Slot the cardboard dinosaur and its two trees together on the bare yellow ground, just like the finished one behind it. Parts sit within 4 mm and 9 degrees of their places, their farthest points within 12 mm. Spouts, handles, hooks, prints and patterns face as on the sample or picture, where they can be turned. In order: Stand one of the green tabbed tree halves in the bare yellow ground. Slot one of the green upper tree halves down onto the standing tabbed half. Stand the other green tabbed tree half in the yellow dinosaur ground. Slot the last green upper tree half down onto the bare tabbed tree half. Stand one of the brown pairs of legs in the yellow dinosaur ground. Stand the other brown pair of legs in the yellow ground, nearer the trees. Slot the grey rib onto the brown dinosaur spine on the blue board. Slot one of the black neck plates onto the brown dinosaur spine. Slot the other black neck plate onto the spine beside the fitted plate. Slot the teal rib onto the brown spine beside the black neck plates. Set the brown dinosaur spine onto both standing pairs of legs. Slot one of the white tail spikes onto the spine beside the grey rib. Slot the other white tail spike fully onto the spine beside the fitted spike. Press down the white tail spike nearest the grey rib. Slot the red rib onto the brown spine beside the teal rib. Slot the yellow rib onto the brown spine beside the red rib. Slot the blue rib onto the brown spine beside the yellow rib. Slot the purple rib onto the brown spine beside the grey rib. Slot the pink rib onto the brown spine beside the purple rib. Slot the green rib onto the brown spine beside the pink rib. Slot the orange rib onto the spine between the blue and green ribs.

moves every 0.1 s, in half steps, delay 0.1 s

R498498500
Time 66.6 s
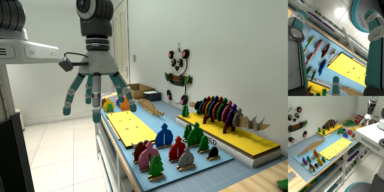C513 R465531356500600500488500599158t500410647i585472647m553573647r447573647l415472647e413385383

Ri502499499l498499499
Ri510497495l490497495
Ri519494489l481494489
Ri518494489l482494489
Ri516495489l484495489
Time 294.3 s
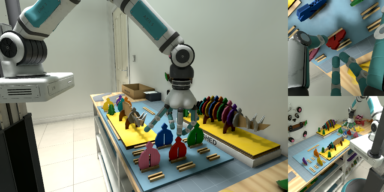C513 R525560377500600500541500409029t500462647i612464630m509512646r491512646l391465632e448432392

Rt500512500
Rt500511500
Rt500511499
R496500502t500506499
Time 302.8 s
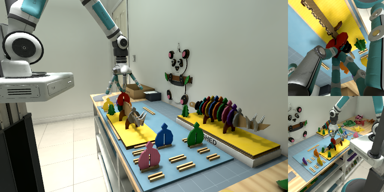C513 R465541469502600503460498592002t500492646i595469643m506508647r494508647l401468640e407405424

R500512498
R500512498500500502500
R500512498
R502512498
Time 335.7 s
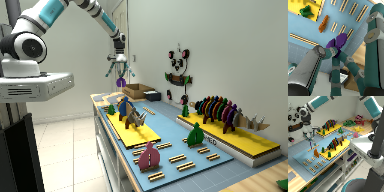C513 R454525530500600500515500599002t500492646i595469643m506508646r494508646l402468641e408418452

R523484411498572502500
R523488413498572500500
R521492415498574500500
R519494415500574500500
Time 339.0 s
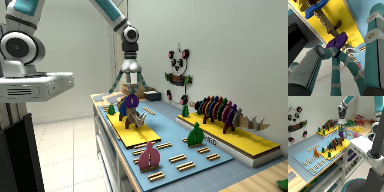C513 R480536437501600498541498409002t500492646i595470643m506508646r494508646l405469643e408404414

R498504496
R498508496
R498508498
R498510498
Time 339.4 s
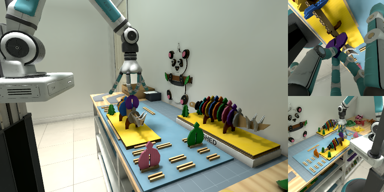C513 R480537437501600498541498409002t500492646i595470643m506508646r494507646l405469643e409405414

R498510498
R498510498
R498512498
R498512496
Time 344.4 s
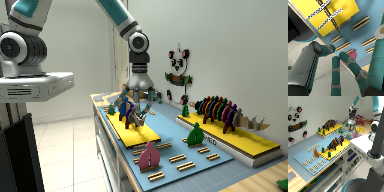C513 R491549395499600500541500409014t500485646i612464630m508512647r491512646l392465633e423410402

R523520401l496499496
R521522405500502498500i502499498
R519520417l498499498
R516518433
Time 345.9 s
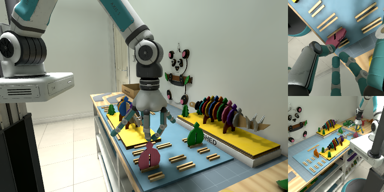C513 R499558366500600500540500408014t500485646i613463629m508512647r491512646l391465633e434420387

R498498500
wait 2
R498504498
R498510498
R498516498
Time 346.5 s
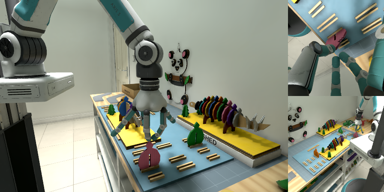C513 R499559366500600500540500408014t500485646i613463629m508512647r491512646l391465633e434420387

R498520500
R498520500
R498518500t500501501m499498500
R498512500t500504501m497495500r502497501
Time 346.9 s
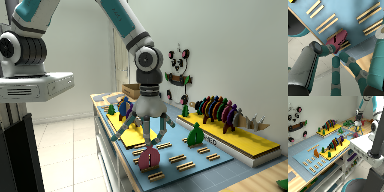C513 R499563366500600500540500408014t500485646i613463629m508512647r491512646l391465633e437422386

R498506500t500505500
R498502500t500506499m496495499r503496500
Rt500506499m495494501r504495499
Rt500500499m499499499r504495500
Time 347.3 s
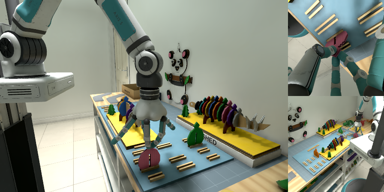C513 R499565366500600500540500408007t500489647i613463629m506508648r492510647l391465633e438423386

Rt500502499m498497497r504496500
Rt500510494i498500502m493490492r506493494l497499498
Rt500519488i495501504m488484488r510487488l501500500
R498496500t500525483i492502507m484480483r514483483l504501503
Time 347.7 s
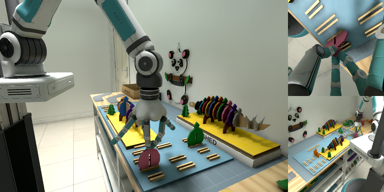C513 R499565366500600500540500408004t500489647i613463629m506507648r494507649l391465633e438423386

R498488500t500523484i494502505l506502505
R498474500i494502505r513484485l506502505
R498452498i494502505l506502505
R498430500i494502505r513484486l506502504
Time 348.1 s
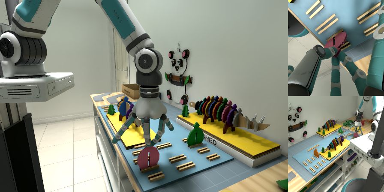C513 R499563366500600500540500408002t500491646i605465636m505507648r494507647l396466636e437422386

R496408508i495502504l505502504
R493392522i498501502m486480483l503501502
R486394548l503501502
R478404573l500500499
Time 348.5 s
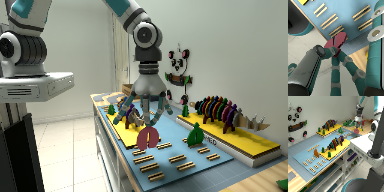C513 R498544368501600500540500408002t500491646i600467640m505507647r494507647l401468640e425413391

R473422595
R467438609
R466454615
R464464619
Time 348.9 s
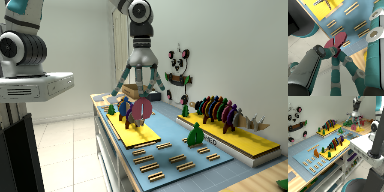C513 R493526388501600499540499408002t500491646i598468641m505507647r494507647l405469643e410405401

R464472621
R464476623
R464482623
R464490621500500500500m485479482r513485487
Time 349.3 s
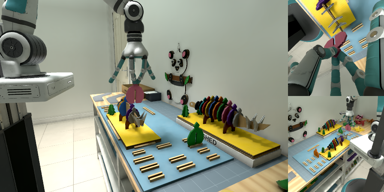C513 R485519414501600499540499408002t500491646i598468641m505507647r494507647l405469643e400402407

R467508607
R473526589
R484544557
R493554528
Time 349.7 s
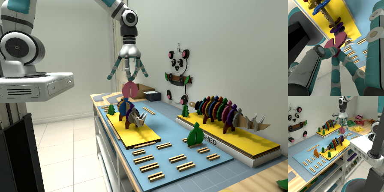C513 R478521438501600498540498408002t500491646i598468641m505507647r494507647l405469643e398401411

R496546508
R496530500
R498514498
hold
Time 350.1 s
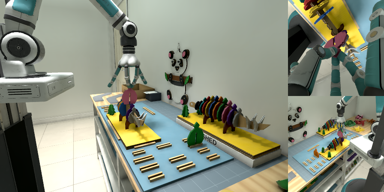C513 R477530442500600499540499408002t500491646i598468641m505507647r494507647l405469643e404403414

Rt499522484r512486488
hold
hold
hold
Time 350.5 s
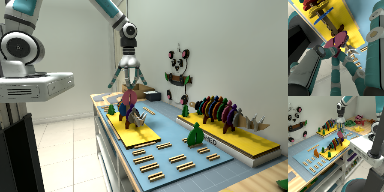C513 R477531442500600499540499408002t500491646i598468641m505507647r494507647l405469643e404403414

R498498496
R498498494
Rt499522484m484478481
hold
hold
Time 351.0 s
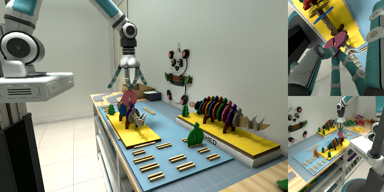C513 R477531442500600499540499408002t500491646i598468641m505507647r494507647l405469643e404403414

R498500498502498496500
R496500496504498490500
R496500496504500490500t499522485r512487489
R496502496t499522485
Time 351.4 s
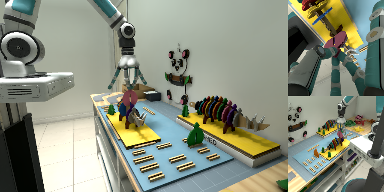C513 R477531442505600500541498409002t500491646i598468641m505507647r494507647l405469643e402403413

R498504498500500498500t499522484m484478480
R500504498t499522484
R500504498t499522484
R498506496t499522484
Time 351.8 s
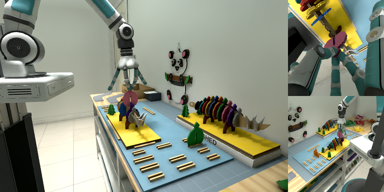C513 R477532442507600501541498409002t500491646i598468641m505507647r493507647l405469643e402402413

R498508496t499522484
R498508498t498522484
R498510498t498522484m484477480
R498512498t498522485
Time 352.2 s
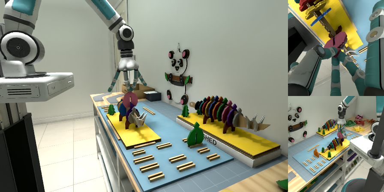C513 R477534442507600501541498409002t500491646i598468641m505507647r493507647l405469643e403403414

R500512498t498522485
R500512498t498522485
R498512498t498522485
R498512496t498522485r512488490
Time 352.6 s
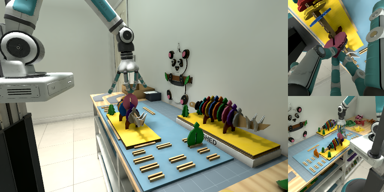C513 R477536442507600501541498409002t500491646i598468641m505507647r493507647l405469643e405403414

R498512498t498522484
R500514498t498522484m484477479
R500514498t498522484
R500512498t498522484
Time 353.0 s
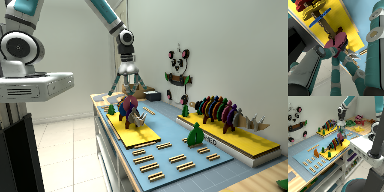C513 R477539442507600501541498409002t500491646i598468641m505507647r493508647l405469643e406404415

R498512498t498522485
R498512498498500502500t498522485
R500512498t498522485
R500512500t498522485
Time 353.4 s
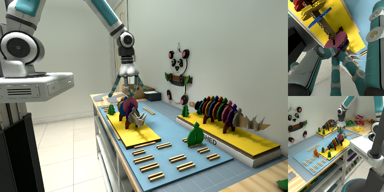C513 R477541442506600500541497409002t500491646i598468641m505507647r493508647l405469643e408405416

R500512498t498522484
R498512498t498522484
R498512498t498522484
R498512496t498522484
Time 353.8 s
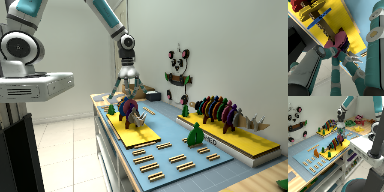C513 R477543442506600500541497409002t500491646i598468641m505507647r493508647l405469643e410405417

R500512496t498522484m483476478
R500512498t498522484r512488490
R500514498t497522484
R498512498t497522484
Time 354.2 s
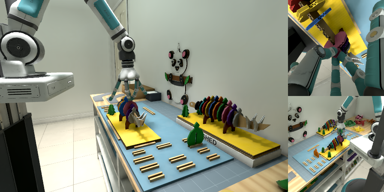C513 R478546442505600500541497409002t500491646i598468641m505507647r493508647l405469643e412406417

R498512496t497522484
R498512496t497522484
R498512498t497522485
R498514498t497521485
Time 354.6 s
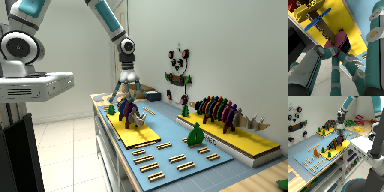C513 R478548442506600500541497409002t500492646i598468641m505507647r493508647l405469643e414407418

R498516498t497522485
R498512498t497522485r512489491
R498510498t497522485
Rt497522485
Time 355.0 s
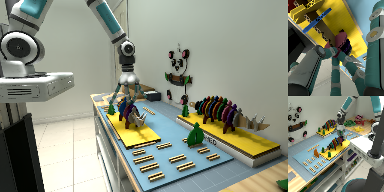C513 R477551442506600500541497409002t500491646i598468641m505507647r493508647l405469643e415408419

Rt497522485
Rt497522484
Rt497522484
R500502498t498512493i501500499m491487490r506494496l497499498
R500500498t500500501i501500500m500499500r500499500l499500500
R498498498t500499500m500501500r500501500
hold
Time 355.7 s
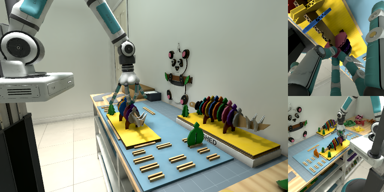C513 R478550442506600500541497409005t500490647i597468642m506508648r493509648l405469643e416408419

Rt500500499m500500499r500500499
Rt500499499m500500499r500500499
Rt500495499i503499498m503503499r498503499l496499497
Rt500494500i508497494m503503499l490497493
Rt500496500i510497492r499502499l487496491
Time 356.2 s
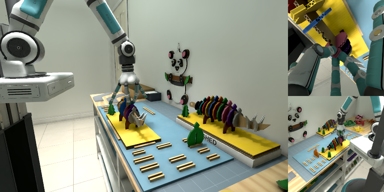C513 R477550442505600500541497409009t500488646i599468641m507510648r492510647l404469643e416408419

Rt500500501i508497493r500501500l488496490
R500492496i507498494l492497493
R498484496i505498495l494497494
R500474496i504499497l494498494
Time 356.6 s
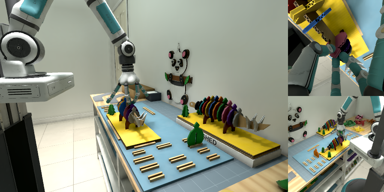C513 R478550442505600500541497409014t500485647i609465633m509512647r491512647l393466634e415408419

R506462494l496499496
R522466485
R543482473
R565498460500502502500
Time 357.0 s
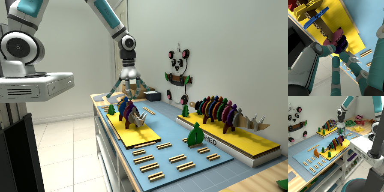C513 R480543441506600500541497409014t500485647i613463629m509512647r491512647l391465632e412406417

R584510449
R594516443500500502500
R600518439500498502500
R604518437500500502500
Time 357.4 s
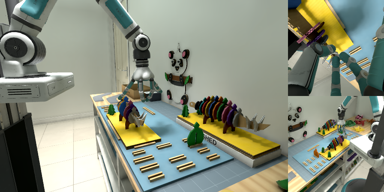C513 R497545431504600500540498408014t500485647i613464629m509512647r491512647l391465632e424411415

R604518437500500502500
R604516437
R604516439500500500500
R600516439500500502500
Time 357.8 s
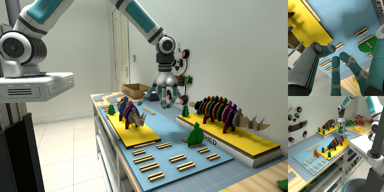C513 R521549417501600500541500409014t500485647i613464629m509512647r491512647l391465632e441423410

R594516441
R584516449
R567514460
R545514473498500500500
